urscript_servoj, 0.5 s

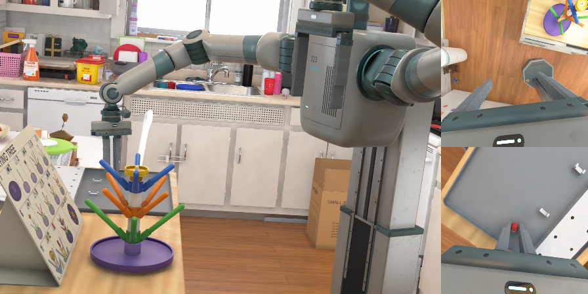R joints 86 74 -118 74 108 -61 -107, 497 -653 914, -2 14 -99, 98 17 0, 20. L joints 123 70 -87 124 120 -111 60, 403 378 1344, 0 0 -100, 0 -100 0, 128. Torso joints 854. Camera 1136 1488 1519, -43 -88 -22, -90 42 9
servoj([1.5012, 1.2992, -2.0678, 1.2971, 1.8767, -1.0571, -1.8650]) # right
rq_move(214) # right
servoj([2.1454, 1.2201, -1.5159, 2.1564, 2.0885, -1.9392, 1.0417]) # left
rq_move(0) # left
set_torso([0.854])

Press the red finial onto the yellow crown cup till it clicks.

servoj([1.5630, 1.3260, -2.0467, 1.3850, 1.8195, -1.1174, -1.7788]) # right
rq_move(255) # right
